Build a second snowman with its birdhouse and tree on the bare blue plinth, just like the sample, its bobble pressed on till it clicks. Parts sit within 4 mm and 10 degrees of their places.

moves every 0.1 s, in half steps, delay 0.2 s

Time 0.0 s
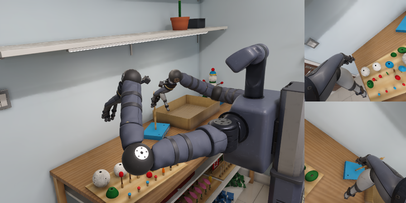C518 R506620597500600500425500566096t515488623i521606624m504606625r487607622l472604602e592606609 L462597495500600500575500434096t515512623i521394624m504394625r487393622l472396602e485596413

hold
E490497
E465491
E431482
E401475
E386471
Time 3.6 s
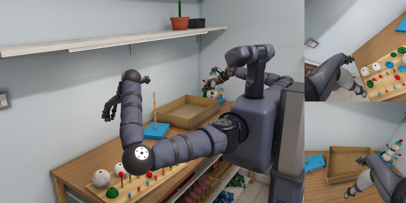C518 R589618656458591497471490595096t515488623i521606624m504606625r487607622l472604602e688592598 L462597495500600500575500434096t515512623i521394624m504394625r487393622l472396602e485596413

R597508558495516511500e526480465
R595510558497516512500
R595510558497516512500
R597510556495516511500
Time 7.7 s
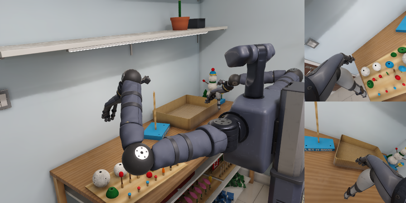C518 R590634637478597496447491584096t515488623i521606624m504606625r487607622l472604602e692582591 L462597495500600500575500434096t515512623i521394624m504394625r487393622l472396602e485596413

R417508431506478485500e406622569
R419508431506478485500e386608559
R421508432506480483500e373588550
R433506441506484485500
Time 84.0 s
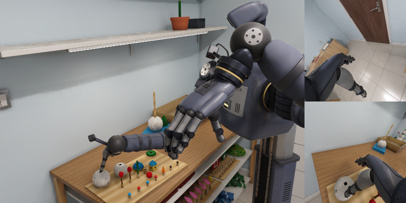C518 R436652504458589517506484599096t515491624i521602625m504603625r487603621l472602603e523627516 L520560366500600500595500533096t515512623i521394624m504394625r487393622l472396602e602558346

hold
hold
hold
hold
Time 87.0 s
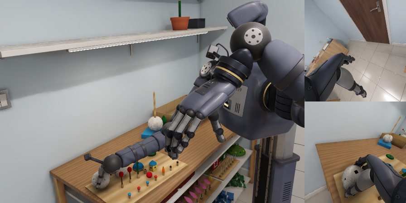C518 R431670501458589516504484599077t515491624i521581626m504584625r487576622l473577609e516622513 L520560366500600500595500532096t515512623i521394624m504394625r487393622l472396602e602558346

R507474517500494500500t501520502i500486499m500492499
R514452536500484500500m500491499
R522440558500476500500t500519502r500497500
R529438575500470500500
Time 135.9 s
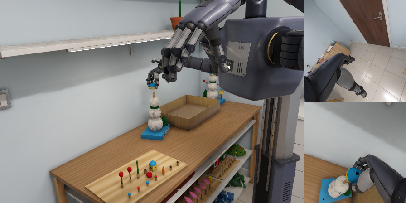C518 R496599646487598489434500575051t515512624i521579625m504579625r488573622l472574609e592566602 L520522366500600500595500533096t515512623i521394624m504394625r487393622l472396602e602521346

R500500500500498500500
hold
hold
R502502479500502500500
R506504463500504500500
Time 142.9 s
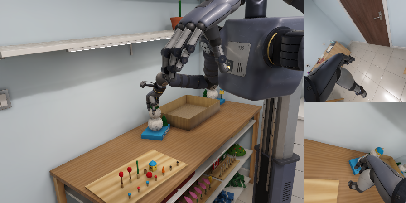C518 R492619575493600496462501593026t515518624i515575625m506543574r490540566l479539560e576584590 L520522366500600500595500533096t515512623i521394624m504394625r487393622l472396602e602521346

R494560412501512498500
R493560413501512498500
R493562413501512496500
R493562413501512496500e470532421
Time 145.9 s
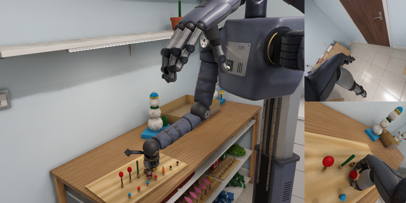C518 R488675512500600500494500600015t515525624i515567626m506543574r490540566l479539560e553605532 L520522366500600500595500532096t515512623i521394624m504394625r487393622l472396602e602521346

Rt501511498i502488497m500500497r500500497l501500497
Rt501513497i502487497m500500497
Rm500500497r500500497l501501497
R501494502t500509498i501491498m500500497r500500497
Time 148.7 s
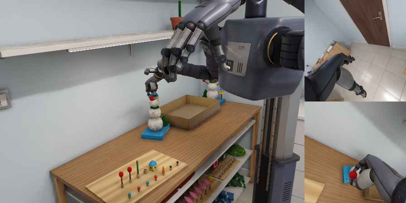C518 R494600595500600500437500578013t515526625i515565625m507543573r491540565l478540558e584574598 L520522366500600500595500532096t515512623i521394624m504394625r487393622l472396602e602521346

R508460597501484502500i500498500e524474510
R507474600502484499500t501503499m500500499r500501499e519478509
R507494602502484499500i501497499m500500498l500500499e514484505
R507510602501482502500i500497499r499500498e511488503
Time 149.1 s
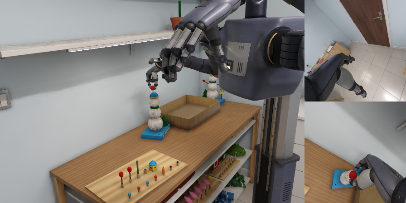C518 R496591616500600499428501569013t515526625i515565625m507543573r491540565l478540558e590568601 L520522366500600500595500532096t515512623i521394624m504394625r487393622l472396602e602521346

R509524601501484502500t500502500i500498500
R509532593502486501500t500506499i500495499r500500499
R504530561502488499500t500507499i501493499m500500498r500501498l501500498
R502526529502492499500t500505499i501495499m500500497
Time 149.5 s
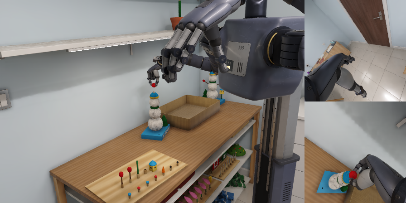C518 R498594638500600500420500560013t516527624i515565626m507543571r490540563l478540557e592565602 L520522366500600500595500533096t515512623i521394624m504394625r487393622l472396602e602521346

R500516508t500503499i501496499
Ri500497499
R499500498500500500500t500502499i500498499m500500501l500500501
Rt500502500m499500502r500500501
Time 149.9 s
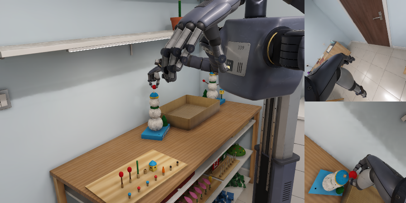C518 R498598644500600500417500556012t515527624i515564625m507543568r490541561l479540555e592565602 L520522366500600500595500532096t515512623i521394624m504394625r487393622l472396602e602521346

Ri500498500m499500502r500500502
Rt500504499i500496499
Rr500500499
Rt500503499i500497499r500500499
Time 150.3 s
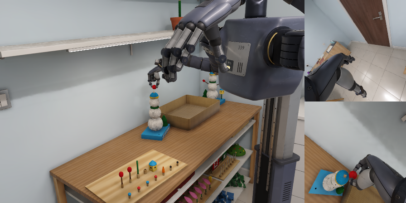C518 R498599644500600500417500556013t515527624i515565626m506543570r490541563l479540556e592565602 L520522366500600500595500532096t515512623i521394624m504394625r487393622l472396602e602521346

hold
Rt500504499i501496499
R499500498t500505499i501495499m500500499r500500499l500500499
R496504487t500506499m500500498
R493508475i500494499r500501498l500500498
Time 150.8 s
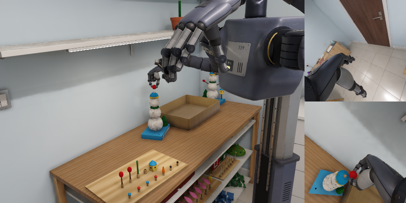C518 R498598644500600500417500556012t515527624i515564625m506543570r490541562l479540556e592565602 L520522366500600500595500532096t515512623i521394624m504394625r487393622l472396602e602521346

R494514479m500501498
R497518490t500504500i500495499
R499514498498500501500t500503500i500496499l501500500
Ri500497499m500500501r500499501l501500501
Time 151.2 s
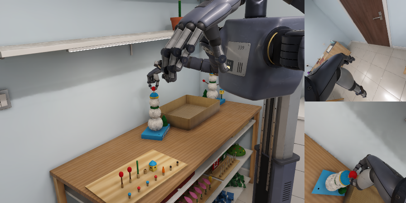C518 R497601640500600500417500556012t515527624i515564626m506544568r490542560l478540554e592566601 L520522366500600500595500533096t515512623i521394624m504394625r487393622l472396602e602521346

Rt500502499i500498499m500499502r500499502l501500502
Rm500499503
Ri500498500r500500502l500500502
Ri500499500m500500502
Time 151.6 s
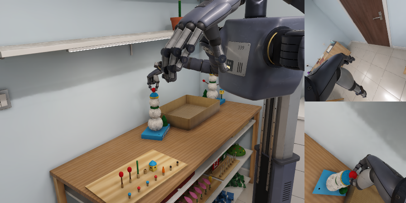C518 R497602640500600499417500556013t515527624i515564625m506544569r490541562l479540556e592567601 L520522366500600500595500532096t515512623i521394624m504394625r487393622l472396602e602521346

R500502500t501511498i502490498
R501506502t502523493i504477492m500501499r500500499l500500499
R501510502t504534486i506466484m500500497r500500497l500500498
R500512500t504536484i506465482m500500497
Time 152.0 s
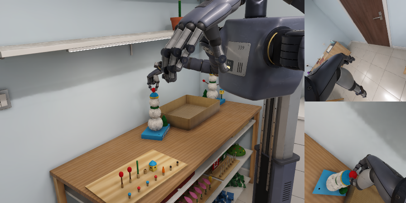C518 R497602640500600499417500556010t515528624i516564626m506543571r490541563l479540557e592567601 L520522366500600500595500532096t515512623i521394624m504394625r487393622l472396602e602521346

R500514500t504537484m500500497r500500497l501501498
R500518500i506466482m500500497r500500497l501501498
R500524500m500500497l500501498
R501528502m500500497r500501498l500500498
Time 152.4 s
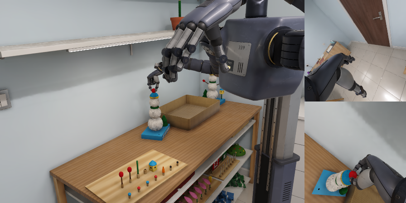C518 R497603640499600500417499556009t515529624i516562625m506544567r490541560l479540554e592568601 L520522366500600500595500532096t515512623i521394624m504394625r487393622l472396602e602521346

R501530502
Rm500501498r499501498l500501498
hold
hold
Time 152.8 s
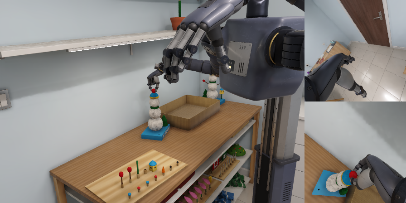C518 R497604640499600501417499555009t514529624i516562625m506544564r490542557l479541552e592568600 L521522365500600501595500532096t515512623i521394624m504394625r487393622l472396602e602521346

R501522504
R501516504
R501512502
R501506502
R501500502
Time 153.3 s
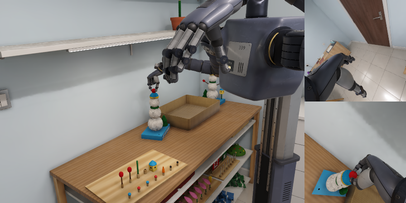C518 R497603640499600500417499556009t514529624i516562625m506545563r490542556l478542551e592568600 L520522366500600500595500533096t515512623i521394624m504394625r487393622l472396602e602521346

R500496500
R500494500
hold
hold
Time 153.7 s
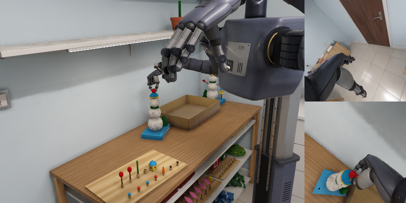C518 R497603640500600499417501556009t514529624i516562625m506545563r490542556l478542551e592568601 L520522366500600500595500533096t515512623i521394624m504394625r487393622l472396602e602521346

R500496500
Rt503528489i504473488r500501500
R500498500t501510497i501490497
R500502500t500499500i499501500r500499500
Rt500498500i499502500r500499500
Rt500498500i500503500
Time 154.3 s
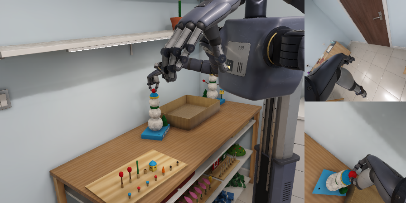C518 R497603640500600499417500556010t515529624i518562625m506545563r490543556l478542551e592568601 L520522366500600500595500532096t515512623i521394624m504394625r487393622l472396602e602521346

Rt500497500i500503500
Rt500493500i499509500m500499505r500500503l500498504
Rt500494500i499507500m500498507r500499503l500499503
Rt500497500m500499507r500499507l501498506
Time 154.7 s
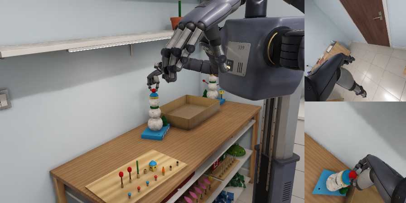C518 R497603640500600500417500556015t515525624i516566625m506545563r490542556l478542551e592568601 L520522366500600500595500532096t515512623i521394624m504394625r487393622l472396602e602521346

Rm500500506l501499504
Rm500501504r500500504l500500503
Rr500500502l500500502
R500486500m500500501r500500502
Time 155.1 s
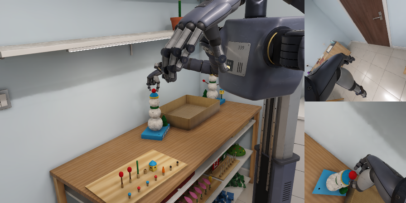C518 R497603640500600499417500556023t515520624i515573625m506543571r490540563l479539557e592568601 L520522366500600500595500532096t515512623i521394624m504394625r487393622l472396602e602521346

R500458500m500500501
R497456482502498499500t501502500i500499500l501500501e503482510
R497484451504498499500t501511498i501490498m500500499r500500499l501500500e509492502
R496514424505498496500t500504500i500497500m500500501r500500501e512510490
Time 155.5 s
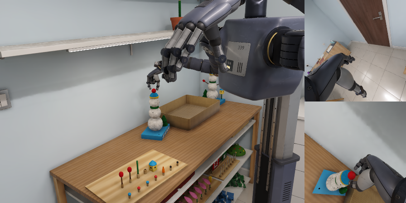C518 R497599640500600499417500556023t515520624i515573625m506543574r490540565l478539559e592567601 L520522366500600500595500532096t515512623i521394624m504394625r487393622l472396602e602521346

R494534410505498496500t500507499i500493499m499500500r500499500
R490542405505498496500t501516496i502484496m500500497r500500498l500500498
R492546403505498496500t500502500i500497500m500501500r500500501l500500501
R492546403505498496500t500493502i499507502m500500502r500500501l500500501
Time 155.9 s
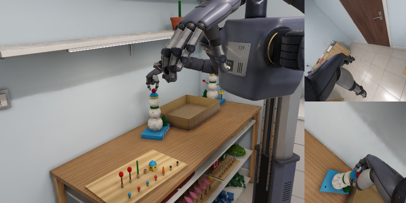C518 R496600626502600503416500554013t515527624i516567625m506543574r490540566l479539559e594568600 L520522366500600500595500533096t515512623i521394624m504394625r487393622l472396602e602521346

R492548405505496496500m500500502
R492546405505496496500
R492546405505498496500e481528483
R492546405505498496500e474530482
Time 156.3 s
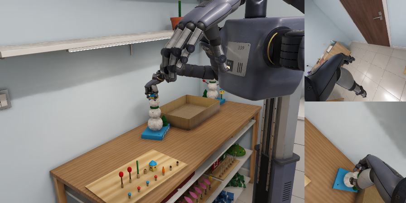C518 R494611606504600508415499553013t515527624i516566625m506544574r490540566l479539559e593574596 L520522366500600500595500533096t515512623i521394624m504394625r487393622l472396602e602521346

R492546405505498496500e469534477
R492546403505496496500
R492544403505496496500
R492546405505498496500
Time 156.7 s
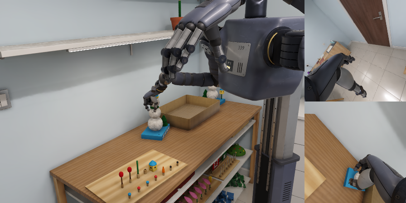C518 R493620585507599512414499551015t515525625i515568626m506544574r490540566l479539559e588581591 L520522366500600500595500533096t515512623i521394624m504394625r487393622l472396602e602521346

R492546405505498496500
R492546403505498496500
R492544403505496496500e462540444
R492544403505496496500e463536442
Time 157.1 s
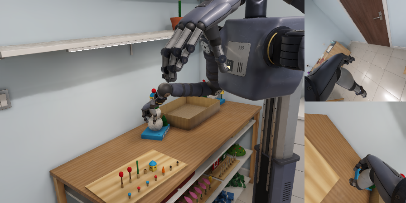C518 R491630564509598517413499550015t515525625i515568626m506544574r490540566l479539559e580591582 L520522366500600500595500532096t515512623i521394624m504394625r487393622l472396602e602521346

R492546405505498496500e465536433
R494546404505498496500e468534428
R494546404505498496500e467528426
R492544405505498496500
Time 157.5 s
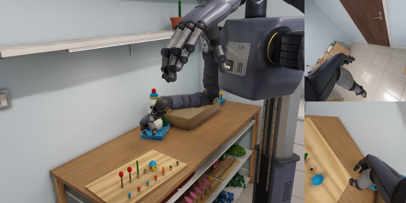C518 R489640544511597522412499548015t515525625i515568626m506544574r490540566l479539559e572599568 L520522366500600500595500533096t515512623i521394624m504394625r487393622l472396602e602521346

R492544403505496496500
R492546403505496496500e452510439
R492546405505498496500e446506440
R493546407505498496500
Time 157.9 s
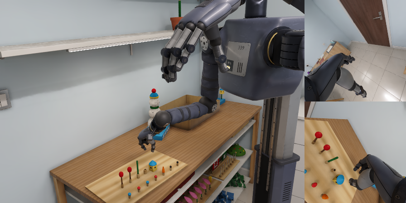C518 R488650523513595527411499546015t515525625i515568626m506544574r490540566l479539559e565604552 L520522366500600500595500532096t515512623i521394624m504394625r487393622l472396602e602521346

R492544405505498496500
R494542417505498496500
R496540441
R500532469500498500500
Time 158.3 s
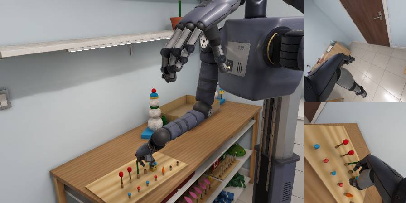C518 R486660503515594531411500545015t515525625i515568626m506544574r490540566l479539559e556605536 L520522366500600500595500533096t515512623i521394624m504394625r487393622l472396602e602521346

R501516489
hold
hold
hold
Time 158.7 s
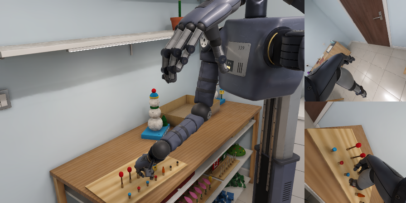C518 R486666494516593533410500544015t515525625i515568626m506544574r490540566l479539559e553604527 L520522366500600500595500532096t515512623i521394624m504394625r487393622l472396602e602521346

hold
hold
hold
hold
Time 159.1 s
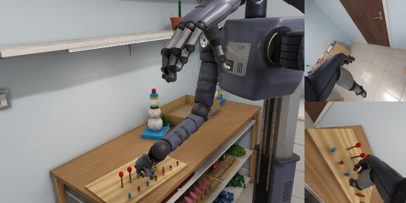C518 R486666494516593533410500544015t515525625i515568626m506544574r490540566l479539559e553605528 L520522366500600500595500532096t515512623i521394624m504394625r487393622l472396602e602521346

hold
R501516502502500499500
R499532504t500506500i500495500
R501534504t500507500
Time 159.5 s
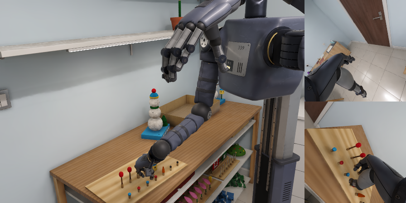C518 R486666494516593533410500544015t515525625i515568626m506544574r490540566l479539559e553605528 L520522366500600500595500532096t515512623i521394624m504394625r487393622l472396602e602521346

R501528504t500506500i500494500
R501516504t500504499i500496499
R501506502t501512496i502488496m500500498r500500498l500500499
Rt500504499i501496499m499500500r500501500l501500500
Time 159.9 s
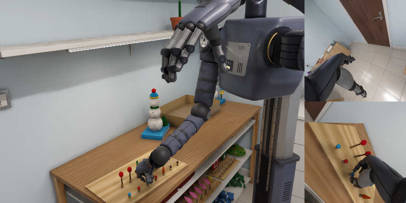C518 R486673495516593534410500544006t515532625i515562626m506544574r490540566l479539559e552604526 L520522366500600500595500533096t515512623i521394624m504394625r487393622l472396602e602521346

Rt500509498i501491498m500500498r500500498l500500498
Rt501515495i502484495m500500497r500500497l501500497
Rt502518494i503482493
Rt502514495i503486495m500500497r500500497l501501497
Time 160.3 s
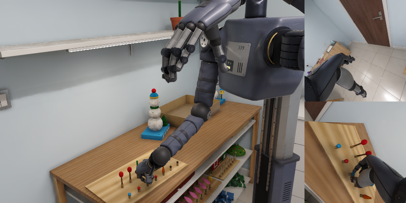C518 R486673495516593534410500544002t515535624i516559625m506544572r490540564l479539558e552604526 L520522366500600500595500532096t515512623i521394624m504394625r487393622l472396602e602521346

Rt501510496i502490496m500500497r500500497
R500496500t501507498i501493498m500500497l500500498
R500478500t501506498i500494498m500500497r500501497l500500498
R502462508500502500500m500500497l500500498
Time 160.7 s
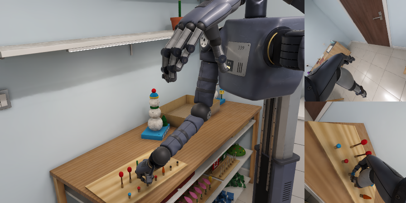C518 R486673495516593534410499544002t515535624i517559625m506544568r490540560l479540554e552604526 L520522366500600500595500532096t515512623i521394624m504394625r487393622l472396602e602521346

R509458533496510507500m500500497r500501498l500501498
R517462562494516514500r500501498e536508563
R524464587491520521500t501507498i501493498m500501498l500501499e547506580
R526464601490524524500t501508498i501492498r499501499l500501499
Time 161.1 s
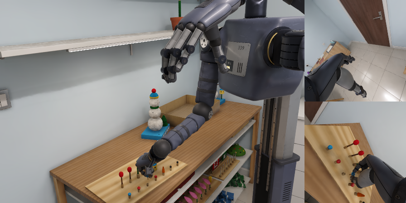C518 R487666500514594531412497548002t515534624i516559625m506544565r490541558l479540552e555605530 L520522366500600500595500532096t515512623i521394624m504394625r487393622l472396602e602521346

R527466605490526525500i501492497r499501499e554492589
R527468605490526525500e551484588
R526470603490526525500t501507498i501493498e555480580
R527472605490526525500t501508498r500501500e560476573
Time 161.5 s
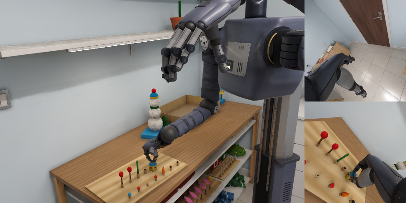C518 R492658520502597522423487563003t516534624i516559625m506545563r490542556l478542551e566605548 L520522366500600500595500532096t515512623i521394624m504394625r487393622l472396602e602521346

R527472605490526525500t501509497i501492497e560470566
R529472604490526524500t501508498e561466562
R528474602490526524500t501507498i501493498e559462556
R526476603492526525500t501508498i501492498e558458552
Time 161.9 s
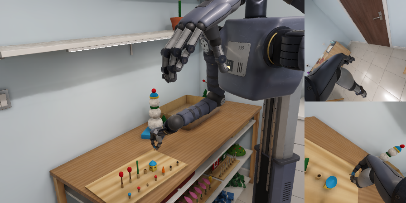C518 R497652542487598515440480578002t516535624i516559625m506545563r490543556l478542551e579600565 L520522366500600500595500532096t515512623i521394624m504394625r487393622l472396602e602521346

R526474603492526525500t501510497i501491497e558454546
R528474602490526525500t501509497e559454540
R528474602490526525500t501508498i501492498e557452534
R529474604490526525500t501507498i501493498e554452529
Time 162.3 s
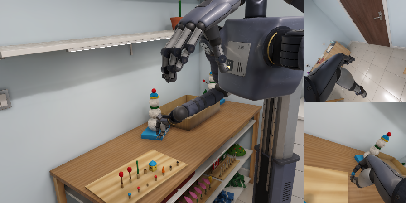C518 R503646564472595512460477589002t516535624i516559625m506545563r490543556l478542551e592590577 L520522366500600500595500532096t515512623i521394624m504394625r487393622l472396602e602521346

R528476602490526524500e551454521
R528478602490526524500t500506499i501493498e547458514
R526484601490526525500t500505499i501494498m500500501r500500501l500500501e543464505
R527494598490526525500t500505499i501495499r500499501e536474496
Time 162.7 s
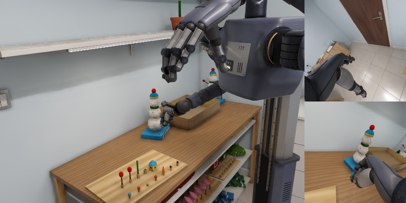C518 R508641586457590511482479596003t516535624i516559625m506545563r490543556l478542551e604580583 L520522366500600500595500533096t515512623i521394624m504394625r487393622l472396602e602521346

R527510596490528525500t500504499i500496499m500499502r500499502l501499502e528488488
R526524594490528525500t500503499i500497499m500499503r500499502l501499502e524512466
R523540591490526525500t500502499i500498499m500499504r500499503l501499502e516540437
R524554587490526525500t500501499m500500504r500499503l500499503
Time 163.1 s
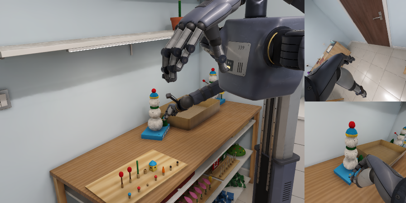C518 R513641608443581515505486599003t516534624i516559626m507544564r490542558l478541553e612574583 L520522366500600500595500532096t515512623i521394624m504394625r487393622l472396602e602521346

R524562580492526523500t500502499m500500503
R519560576491524521500t501506499i501494499
R501548558494518516500t501510497i501490497m500500498r500501498l501501499
R485532537496510509500t501511497i502489496m500500497l501501498
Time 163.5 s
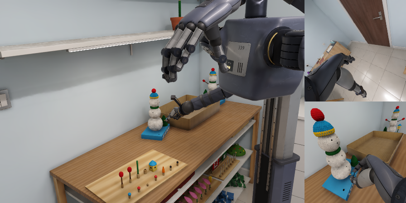C518 R518652627433571521526496597003t516533624i516559625m507543569r490541561l478540556e612582573 L520522366500600500595500532096t515512623i521394624m504394625r487393622l472396602e602521346

R486516516t501509498i502491497m500500497r500501497l501501498
Rt500507498i501493498m500500497r500501497l500501498
R499500498i501494498m500501498l500501498
Rt500506498i500495498l500500499
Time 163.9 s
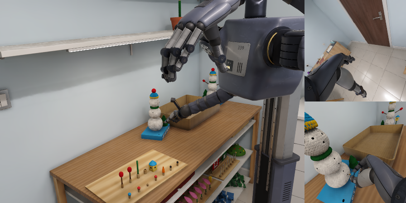C518 R516657634430567523532501595002t516534624i516558625m507544566r490542559l479541554e606588571 L520522366500600500595500532096t515512623i521394624m504394625r487393622l472396602e602521346

Rt501504499m500500501r500499501l500499500
Ri501496499m500500502r500499502l500499501
Rt501506498i501494498
Rt500508498i501493498m499500500r500501500
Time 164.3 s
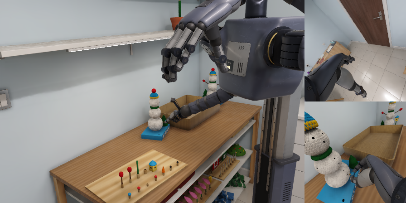C518 R516657634430567523532500595003t516534624i516559625m507544565r490542558l478541552e606588571 L520522366500600500595500532096t515512623i521394624m504394625r487393622l472396602e602521346

Rt500507498m500500499l501501499
Rt500508498i501492498m500500498r500501498
R498500501500502500500l500501499
R498502499502506501500t501507498
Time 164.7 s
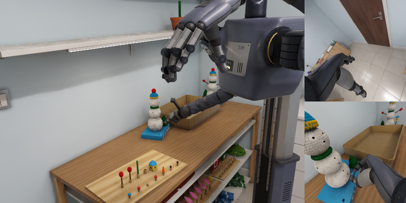C518 R516657634430567523532500595002t516535624i516559625m506544565r490543558l479541552e606588571 L520522366500600500595500533096t515512623i521394624m504394625r487393622l472396602e602521346

R496502499505510503500t501506499i501494498
R496502499505510503500t501504499i501495499m500500501r500499501l501499501
R498502499504506501500t500503499i500496499m500500502r500499502l501499502
R496504499502504499500t500503499i500497499m500500503r500499503
